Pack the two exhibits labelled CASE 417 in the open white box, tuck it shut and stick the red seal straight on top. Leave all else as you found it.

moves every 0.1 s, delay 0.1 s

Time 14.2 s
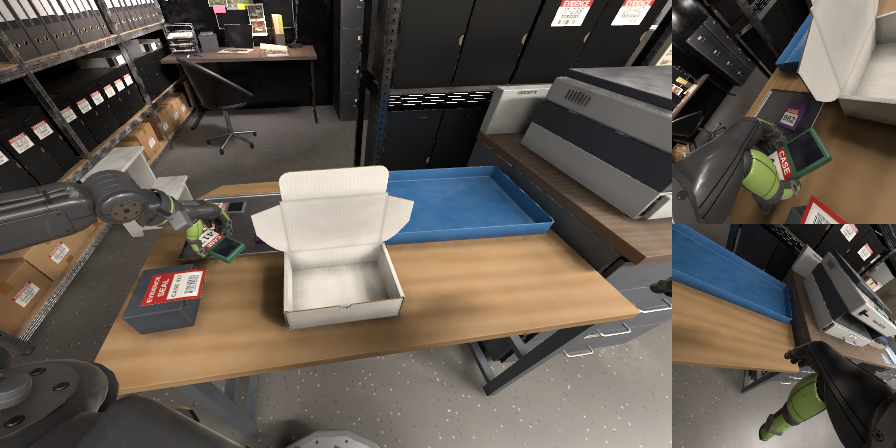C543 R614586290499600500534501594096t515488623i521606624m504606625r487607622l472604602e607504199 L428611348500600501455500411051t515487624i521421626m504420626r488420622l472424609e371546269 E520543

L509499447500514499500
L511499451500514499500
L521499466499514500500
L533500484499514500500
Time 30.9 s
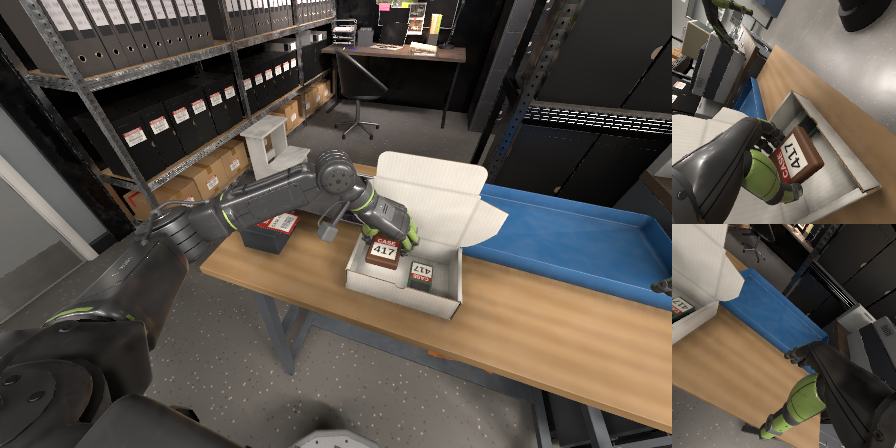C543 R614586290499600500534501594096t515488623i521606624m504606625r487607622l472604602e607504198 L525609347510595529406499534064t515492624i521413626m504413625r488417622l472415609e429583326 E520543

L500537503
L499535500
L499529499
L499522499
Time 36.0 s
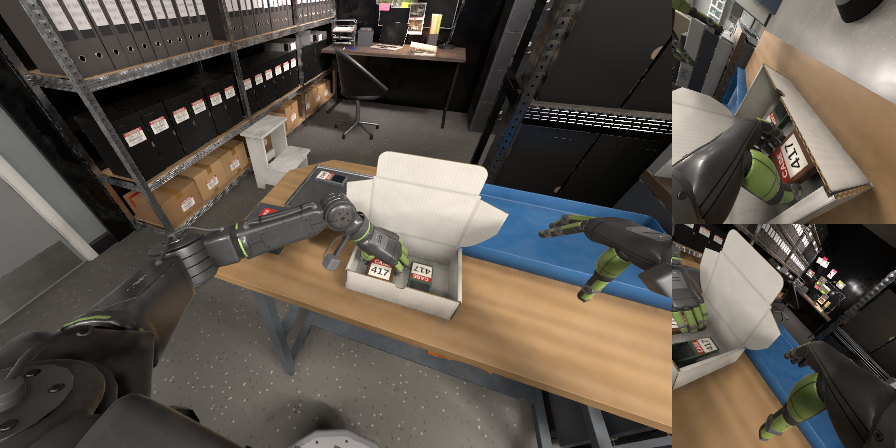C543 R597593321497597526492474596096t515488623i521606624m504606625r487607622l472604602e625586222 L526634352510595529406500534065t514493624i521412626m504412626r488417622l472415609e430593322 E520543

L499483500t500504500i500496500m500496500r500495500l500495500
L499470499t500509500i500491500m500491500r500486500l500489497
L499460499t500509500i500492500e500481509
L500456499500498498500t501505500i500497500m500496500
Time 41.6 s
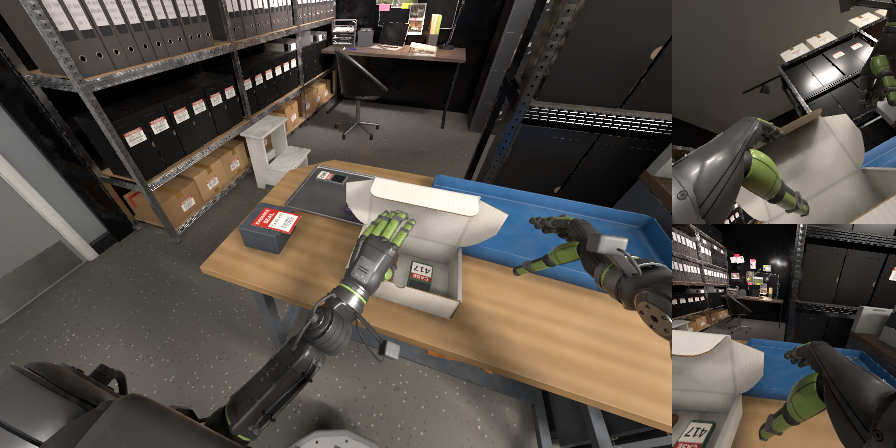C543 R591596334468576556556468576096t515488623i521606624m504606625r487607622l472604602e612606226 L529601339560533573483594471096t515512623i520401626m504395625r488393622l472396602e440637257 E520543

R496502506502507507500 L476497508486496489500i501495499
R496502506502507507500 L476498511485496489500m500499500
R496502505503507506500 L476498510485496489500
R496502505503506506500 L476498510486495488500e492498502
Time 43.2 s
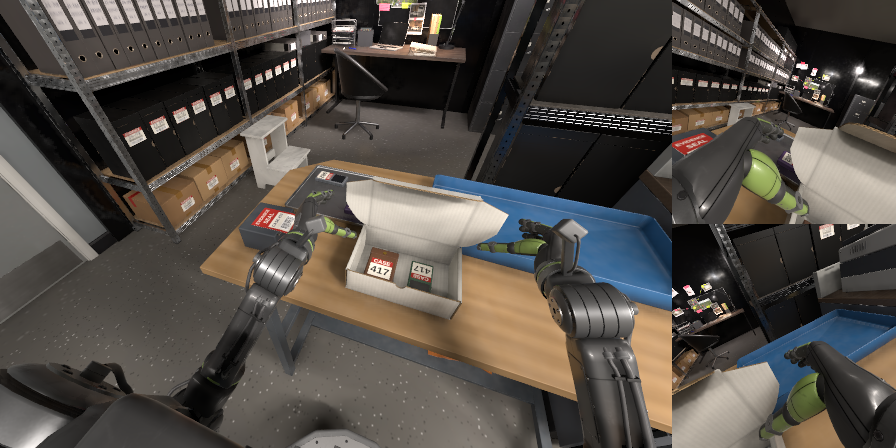C543 R585600345468550580590490542096t515488623i521606624m504606625r487607622l472604602e587626235 L499599364572544554546528416096t515512623i521394624m504394625r488393622l472396602e437634270 E520543

R497501504503506507500 L492498522486496489500e503492527
R497501503502505505500 L500500520488496491500e501491527
R497500502501504504500 L509503518491497493500e508493522
R498500502501503503500 L519504511495499496500e511495515
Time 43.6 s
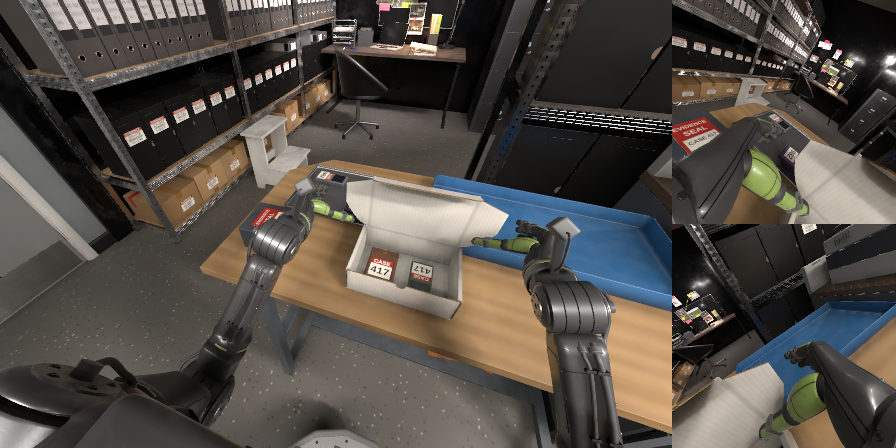C543 R584600346471545584594497534096t515488623i521606624m504606625r487607622l472604602e580628238 L497599373576542549553504415096t515512623i521394624m504394625r488393622l472396602e440632281 E520543

R499500501502503503500 L522504505e506495511
L514502501e502497507
R499499499 L504500500e500499503
Le500499501
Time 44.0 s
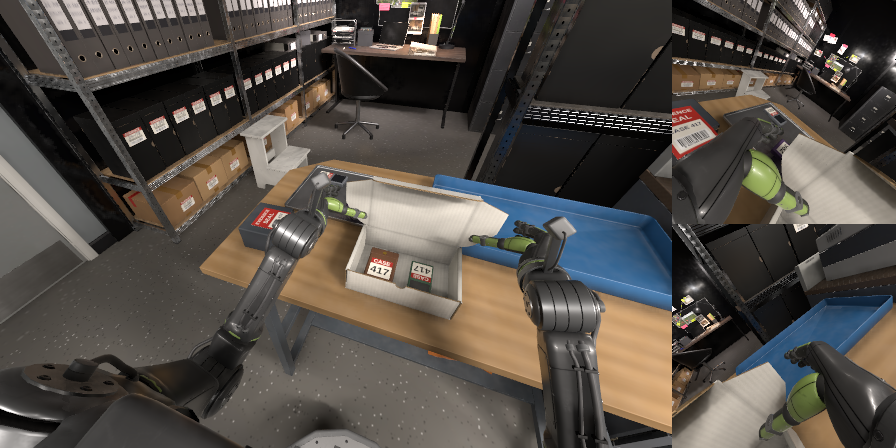C543 R584601347472542586595500531096t515488623i521606624m504606625r487607622l472604602e577629239 L504601376577542548553500415096t515512623i521394624m504394625r488393622l472396602e442630286 E520543

L500498499500500500500
R500499500 L500499499
hold
hold
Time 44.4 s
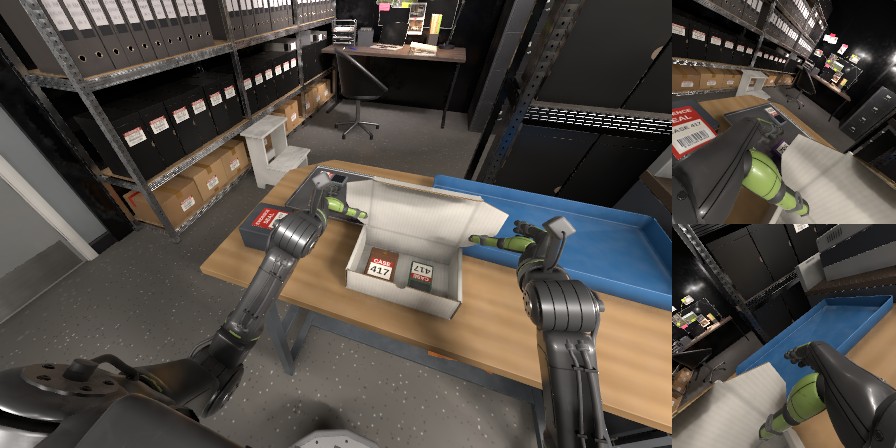C543 R584601347472542586595500531096t515488623i521606624m504606625r487607622l472604602e577629239 L504601376577542548553500415096t515512623i521394624m504394625r488393622l472396602e442630286 E520543

hold
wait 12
R492500503 L507496497
R485501507e497498508 L515495496e507497507
R484500508e502497507 L515496496e503496509
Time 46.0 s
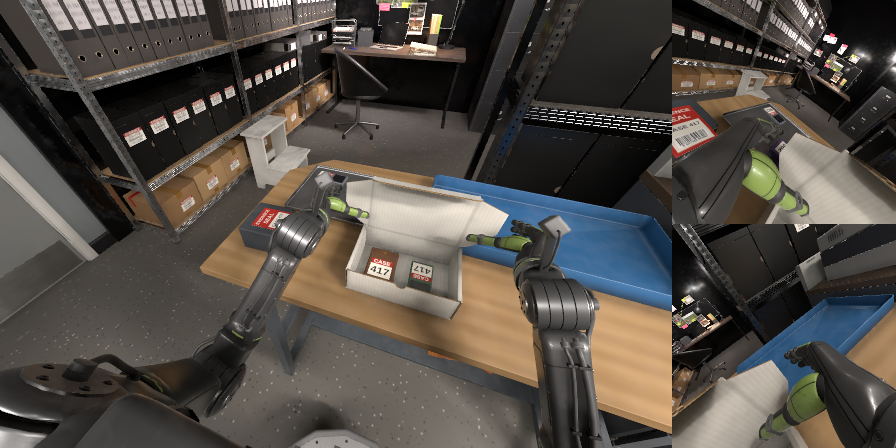C543 R581601349472542586595500531096t515488623i521606624m504606625r487607622l472604602e576629239 L507600375577542548553500415096t515512623i521394624m504394625r488393622l472396602e443630286 E520543

R489499504e504497504 L510498496500499501500e500497507
R489499494e500501498 L505499489e499500499
R487499486 L501499481500500500500
R487500483 L499499478
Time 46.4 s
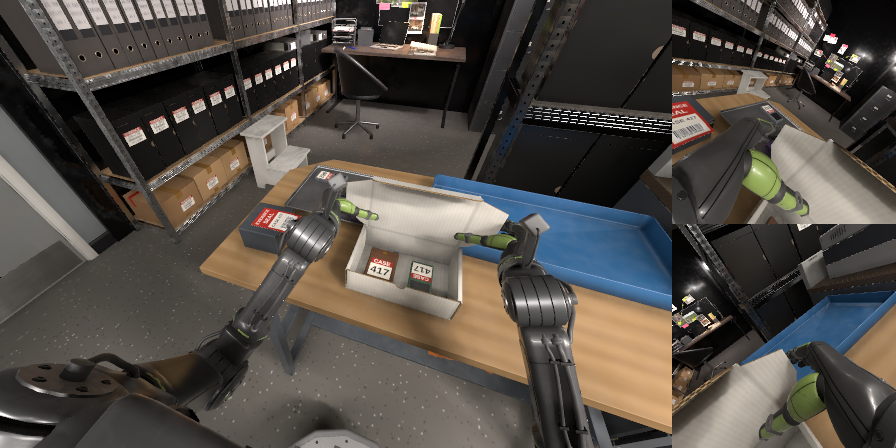C543 R576601348472542586595500531096t515488623i521606624m504606625r487607622l472604602e576629240 L510600372576543549554500416096t515512623i521394624m504394625r488393622l472396602e444629288 E520543

R487500482 L499500478
R484501482500498501500 L502500476500501500500
R480501483500497501500i500497501 L506500474500503500500i500504501e496504488
R475500486500495500500i501494502e497503491 L511500473500506500500i501507503e492501494
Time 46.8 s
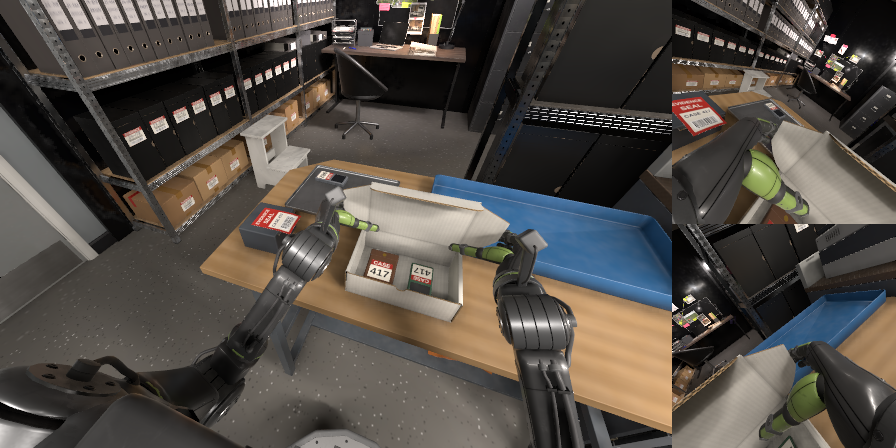C543 R571602341471542586595500532096t515488623i520611622m504608625r487607622l472604602e573631235 L510600363576543549554500416096t515512623i520388621m504391625r488393622l472396602e443631282 E520543

R472498490500492500500i501491504e506499495 L515498475500508500500i502510504m500503501e492500499
R477496492499489500500e514497497 L513495479500511500500i501510504
R483493494499486500500i500492503e519495497 L510493483499514500500i500509503
R486494496500484500500e522493496 L508494488500516500500
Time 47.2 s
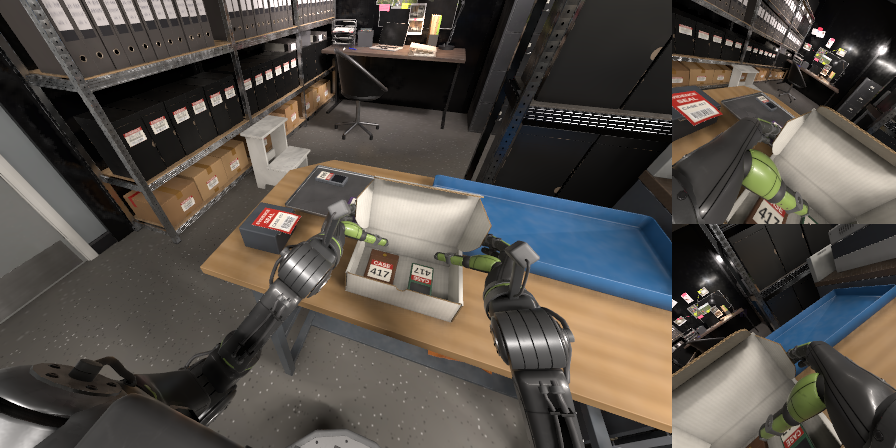C543 R562601337464542583592500540096t515488623i521607624m504607625r487607622l472604602e575632233 L514599354580542542546500411096t515512623i521394624m504394625r488393622l472396602e440632281 E520543

R487496497500483500500 L508495490500517499500i501505502m500499500
R488497499500485500500 L508497492500515499500
R491498501500487500500 L507498495500513500500i502503501
R503499498500489500500i501497501 L496499500500511500500i502503501
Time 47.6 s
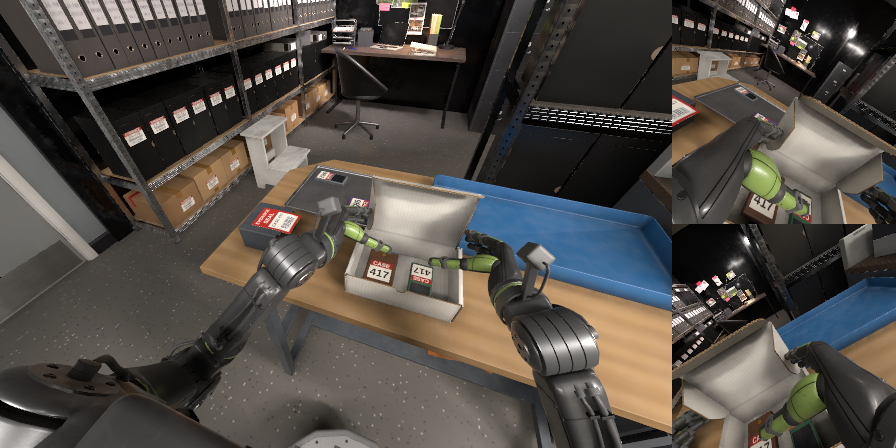C543 R555599335444542571579500561096t515488623i521604625m504607625r487607622l472604602e583628231 L518597348588542520523499403096t515512623i520396625m504393626r488393622l472396602e433629285 E520543

R517499493500490500500 L483499505501510500500i501502501
R525499491500489499500 L475500509501511500500i501500500
R528499492500487499500i501500500 L473499512500512501500
R529499497498486498500 L475499517500514503500i500498499e456466517
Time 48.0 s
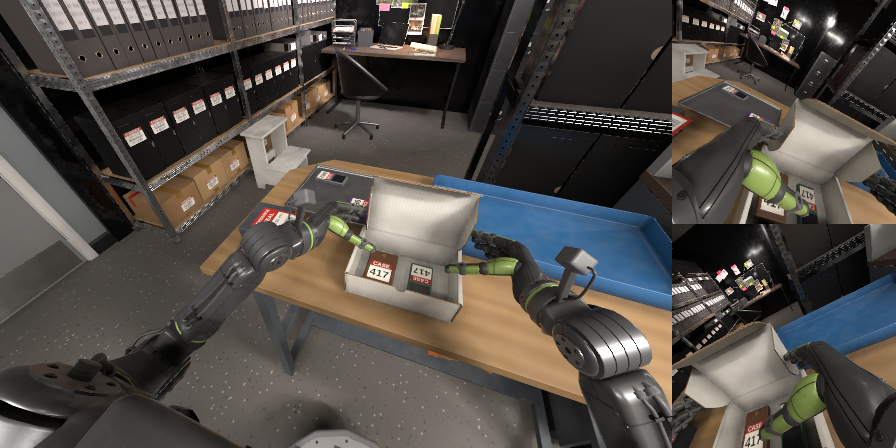C543 R562599333434543561568500574096t515488623i521602625m504607625r487607622l472604602e596623226 L511598350590543506506500400096t515512623i522399626m504393626r488393622l472396602e420623288 E520543

R529499502497485496500i500502499 L479499521500516505500i500496499e463461522
R528498505497485496500i500503499 L481498521500515505500i499495498
R525497504497487497500i499503499 L483497518500513504500i499495498
R514497501498492498500e514482501 L490498510500508502500
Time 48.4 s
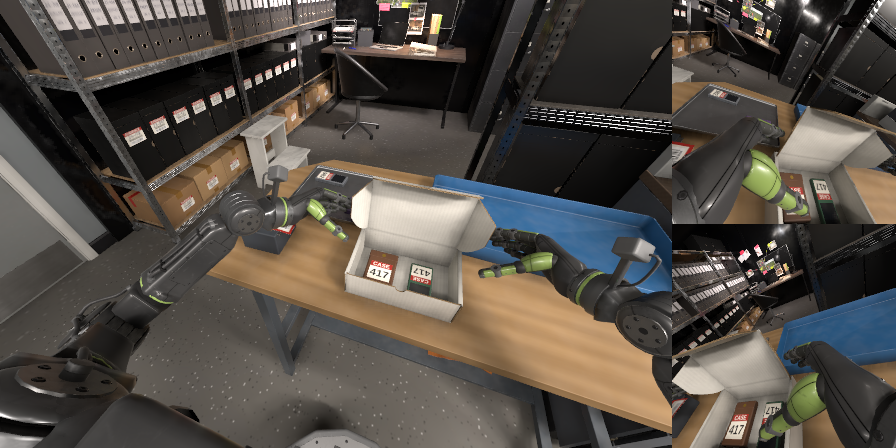C543 R574599333425549544550500586096t515488623i522605624m504607625r487607622l472604602e612608221 L502598358586549487485500401096t515512623i521398625m504393626r488393622l472396602e404609295 E520543

R504498499
hold
L500499498
hold
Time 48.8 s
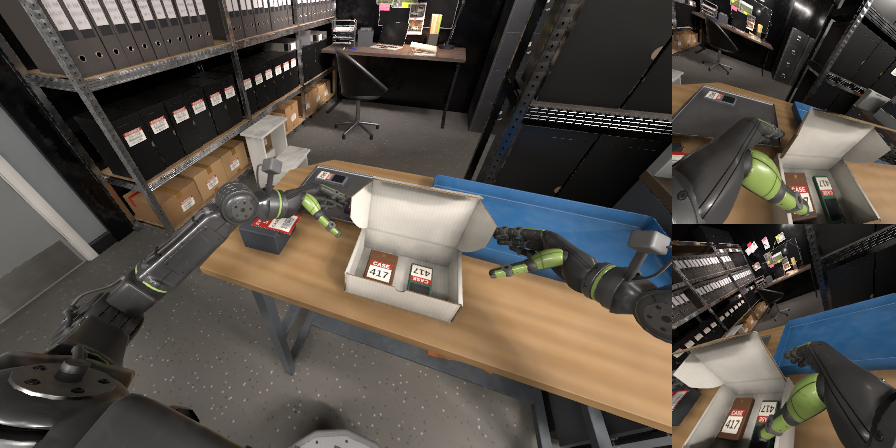C543 R576599333423550540546501589096t515488623i521606624m504607625r487607622l472604602e616603222 L500597360585550483480500402096t515512623i521399626m504393626r488393622l472396602e402605298 E520543

hold
hold
L501499498
hold
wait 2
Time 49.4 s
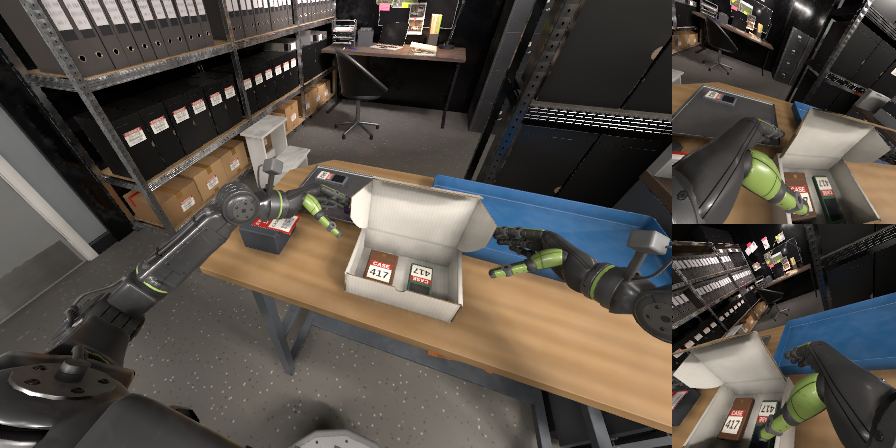C543 R576599333423550540546501589096t515488623i521606624m504607625r487607622l472604602e615603222 L501597360585550483480500402096t515512623i521399626m504393626r488393622l472396602e402605298 E520543

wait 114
R503496503502495497500t500511501i500484501m500488500r500488500l500491504 L500496505503505502500t500484502i500509500m500512500r500512500l500509505
R505493508503489494500 L501493510506510503500
R507491511503486493500t500514501i500488500m500488500r500489500l500493503 L501490513507513504500t500486500i500509499m500511499r500510499
R507491512503485492500t500512500i500490500m500488500r500488500l501492503 L502490513507515504500t500491499i500508499m500511499r500511500l500510503
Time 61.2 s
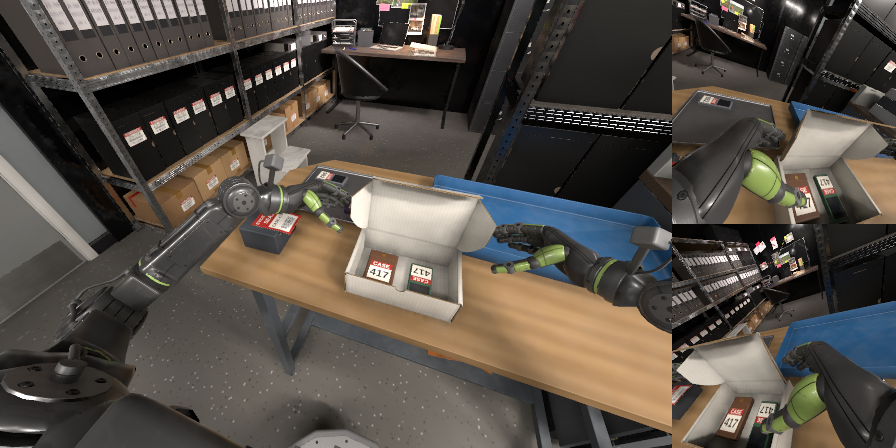C543 R578598335423553535539497592083t515497624i521592626m504597625r488597622l472597606e616602225 L501596362582553479473503404080t515500625i521407626m504403626r488403622l472402606e404604301 E520543

R507490512504485491500t500512500i500495500m500488500r500488500l501489503 L501489514508515504500t500497500i500510500m500512500r500512500l500511503
R507490511504485491500t500504500i500495500m500495500r500496500 L501490513509515504500t500495500i500505500m500505500r500505500
R507490511504484492500t500504500i500497500m500496500r500496500 L501490513509515504500t500496500i500504500m500505500r500504500l500504500
R507490511504484492500t500506500i500496500m500498500 L502489513508515504500t500495500i500501500m500499500
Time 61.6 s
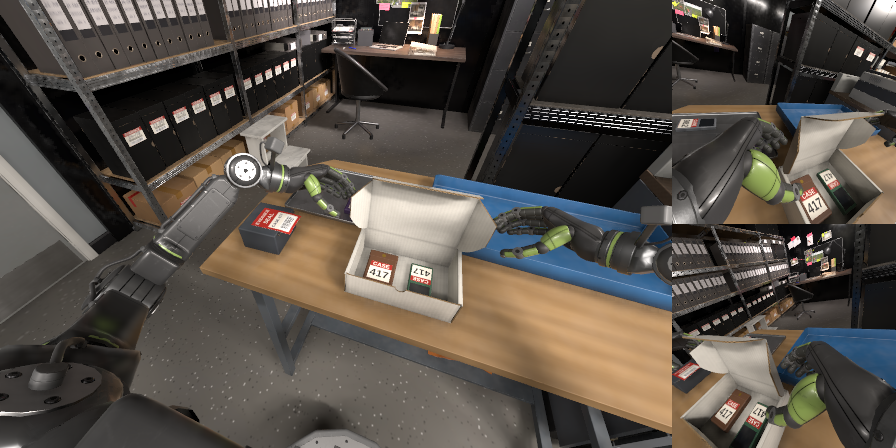C543 R581595339423561520516489598060t515509624i521584625m504584625r488585622l473586609e616598236 L501593367572561468452511413061t515492625i521417626m504415625r488415622l472414609e410599309 E520543

R506490511504485491500t500503500i500499500 L502489513508515504500t500498500i500501500m500503500
R506490511503486491500t500507500i500496500m500497500 L502490512508515504500t500495500i500503500
R506490510503486492500t500499500i500501500m500499500 L502490511508514504500t499500500i501501500
R503491509503487493500t500498500 L503491509507512504500t500501500
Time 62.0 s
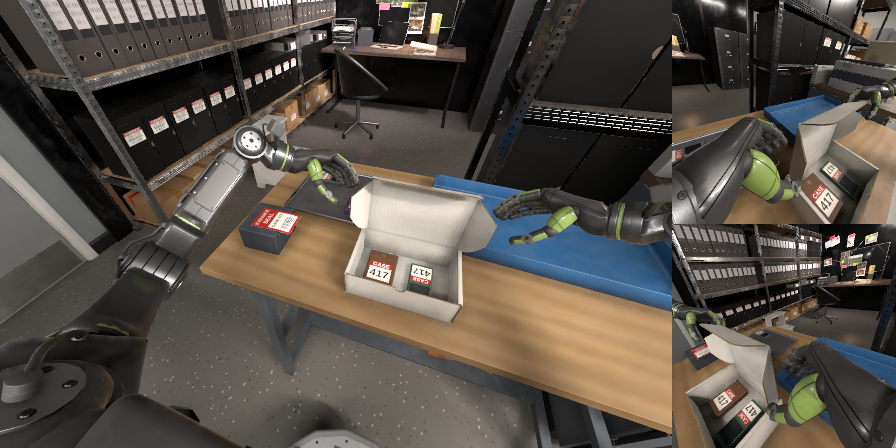C543 R584591344428569506492483598052t515514624i521581625m504582625r488582622l473585609e614592249 L501589373560569460433517428054t515487624i520418625m504417625r488417622l472416609e419593318 E520543

R493494509502493496500 L510494502504507502500i500499500
R482497508 L519497495501502501500
R476499507 L524498491
R475498506 L524498489
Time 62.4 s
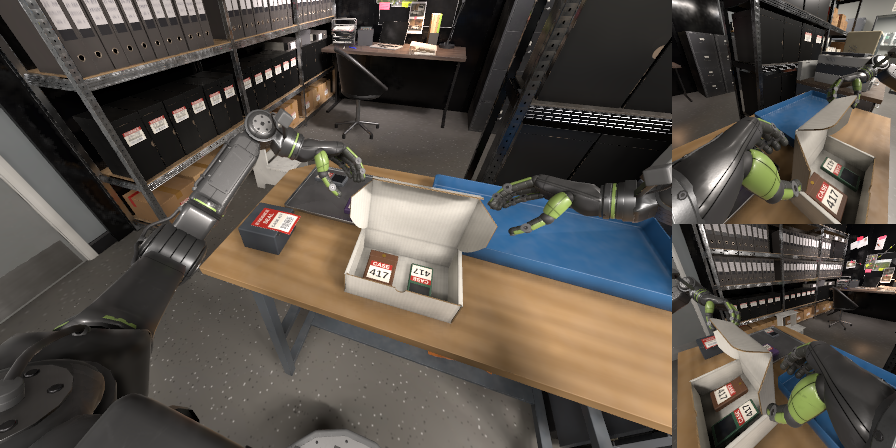C543 R581589348432574499479481596054t515512624i521582625m504581625r488582622l473585609e611588257 L506587374553574458424518437054t515488624i521419625m504418625r488417622l472416609e427589322 E520543

R478499505 L520500490
R482500503 L516500492
R483501503 L515500492r500504500l500503500
R485501501501500500500t500504500i500498500m500499500r500494500l500494500 L513501491501500499500t500493500i500503500m500501500r500501500l500500501
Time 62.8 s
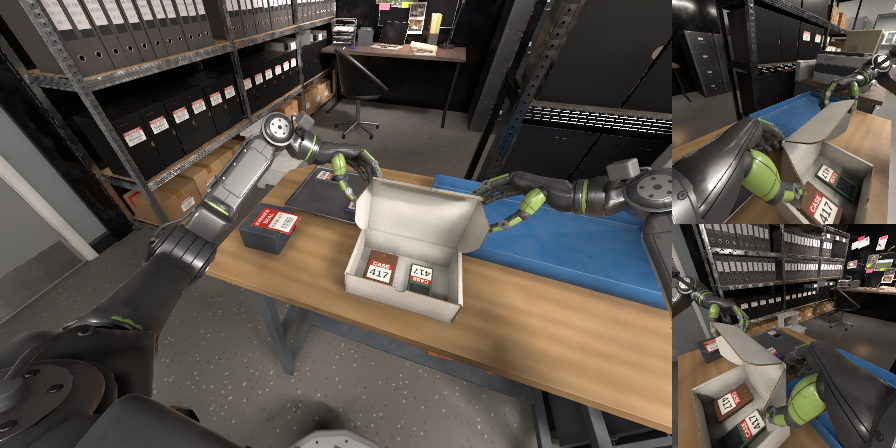C543 R572589351432574500479481596058t515509624i521583625m504581625r488582622l473585609e608590259 L514587371553574458424518437058t515491624i521418625m504418625r488417622l472416609e430591323 E520543

R488502492505499500500t501508500i500496500m500498500 L504503486504500497500t501489500i500505500m500503500l500499500
R490505482510499499500t501510500i500495500m500497500 L496505480508501494500t501489499i500505500r500504500l500504500
R492507478513498499500t501506500i500497500m500499500 L492507478510502492500t500494500m500503500r500507500l500507500
R493509478513497500500t500504500i500496500m500497500r500497500l500496500 L492508478510502492500i500505500m500503500r500508500l500508500e480519481
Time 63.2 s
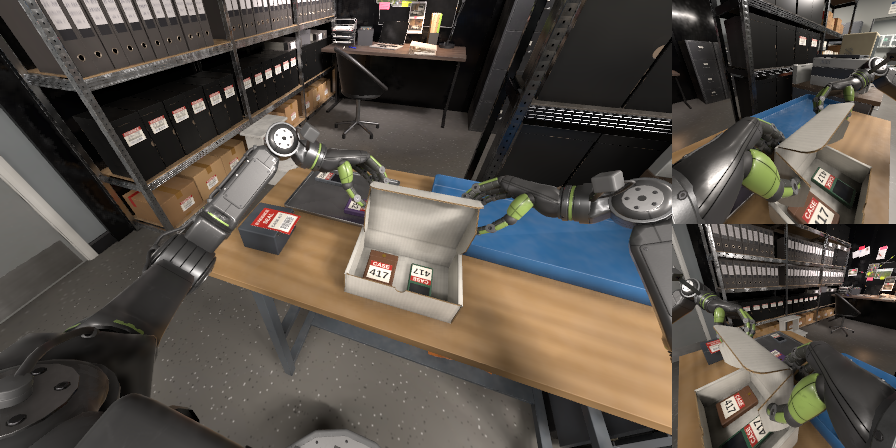C543 R567591348433574505478474594051t515514625i521581625m504580625r488577622l473579609e608594255 L517589365556574462425525439048t515484624i521420626m504420625r488419622l472417609e428595319 E520543

R493513479513497500500t500502500r500496500 L493512479511503492500t500499500i500504500e481519480
R493515479514497500500t500501500e499521472 L493515479511504491500m500502500r500503500l500503500
R493518480514496500500e497521473 L493517480511504491500t500499500
R494519482513495500500t500500499i500498500l500499500 L493518482511504492500t500500499i500501500
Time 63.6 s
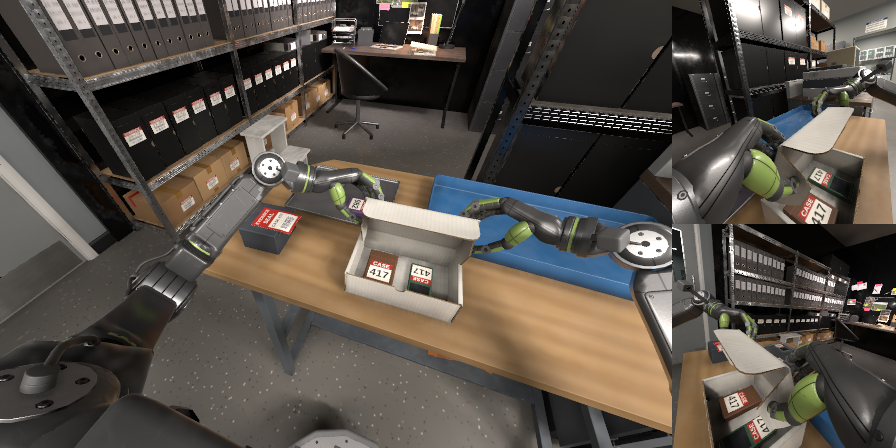C543 R564596340433572517475456586048t515516625i521579625m504577625r488573622l473576609e609604243 L514594357563572472427544448045t515483624i521423626m504423625r488427622l473425609e420604311 E520543

R495519485512493499500 L494519485510506494500
R496519488511492497500 L496519488510508495500m500499500
R497520491509491496500 L496519491509509496500
R498518492508492496500t500500501i500499500 L497517493509509497500t500500501
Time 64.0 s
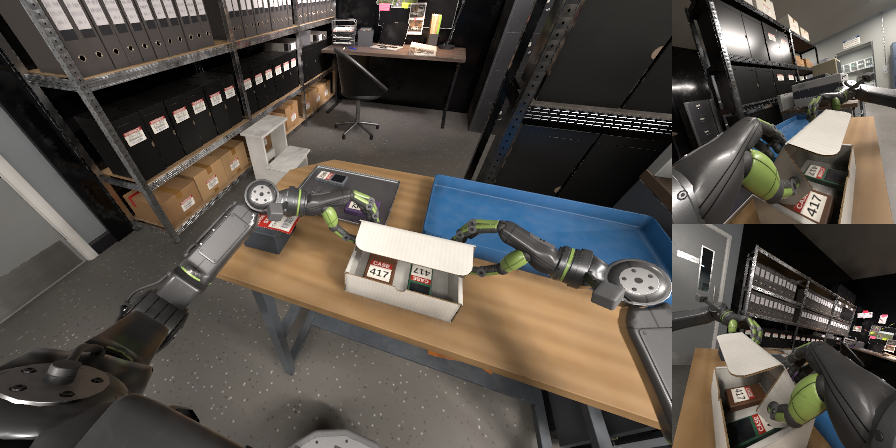C543 R562602334432569524468442575048t515515624i521579626m504577625r488573622l473575609e606611236 L512600352568570477428557460045t515484624i521423626m504424625r488428622l473426609e417612303 E520543

R499511495505495498500 L498510496
hold
hold
L500499499
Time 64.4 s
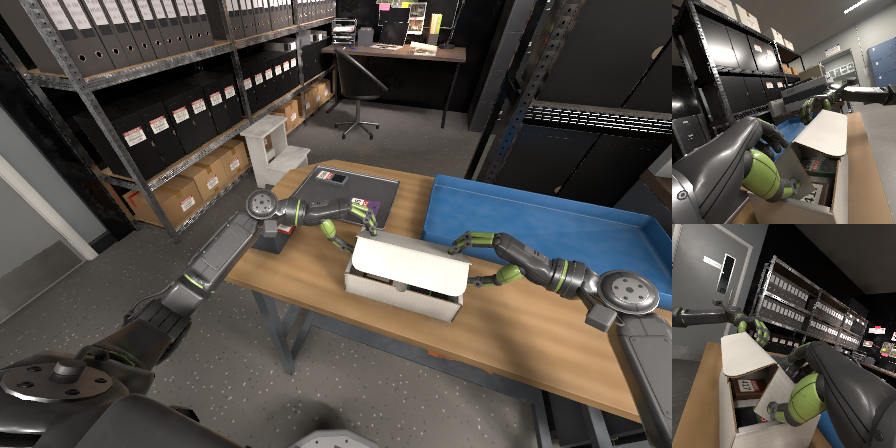C543 R561608331432570524459437566049t515515625i521580626m504577625r488573622l473575609e604614235 L511606349568570478427563473046t515484625i521423626m504423625r488428622l473426609e418614300 E520543

L500498500500500501500
L498491505498498503500t500506501i500494501m500494501r500493501l500493500
L497484510495496506500t500516501i500486501m500483501r500482501l500484499
L496482508492494508500t500522500i500478500m500477500r500474500l499476495
